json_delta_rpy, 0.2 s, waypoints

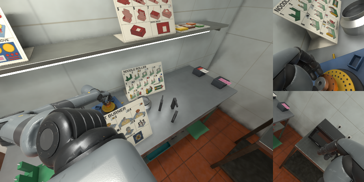R 511 -330 586, 0 0 -100, 100 0 0, 96, tips 17 -13 122, 29 106 123, 6 107 125, -18 107 121. L 232 669 119, -1 1 -100, -91 -42 1, 33, tips 17 -22 123, 26 -72 124, 6 -71 124, -13 -40 66. Base. Head 54 43. Camera 98 68 768, 43 60 -68, 81 -58 0

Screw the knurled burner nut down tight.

{"right": {"position": {"x": -0.2, "y": 0.0, "z": 0.0}, "thumb": {"thumb_x": 0.0, "thumb_y": 0.1, "thumb_z": 0.0}}, "left": {"position": {"x": 0.1, "y": 0.1, "z": -0.1}, "rotation": {"roll": 0.0, "pitch": 0.0, "yaw": -0.5}, "grip": 0.30, "thumb": {"thumb_x": 0.0, "thumb_y": -4.0, "thumb_z": 0.0}, "index": {"index_x": 0.0, "index_y": 3.0, "index_z": 0.0}, "middle": {"middle_x": 0.0, "middle_y": 5.0, "middle_z": 0.0}, "ring": {"ring_x": -0.2, "ring_y": -0.1, "ring_z": -0.1}}, "base": {"forward": 0.0, "left": 0.1, "turn_left": 0.0}}
